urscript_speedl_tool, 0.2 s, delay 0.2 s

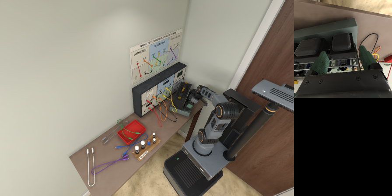R 397 904 907, -27 95 17, -44 3 -90, 80. Base. Camera 1039, 1 68 73, 100 -1 0

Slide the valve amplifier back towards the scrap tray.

speedl(in_tool([0.000, -0.001, 0.023, 0.00, 0.00, 0.00]), a=5)
rq_move(38)
set_base([0.000, 0.000, 0.00])
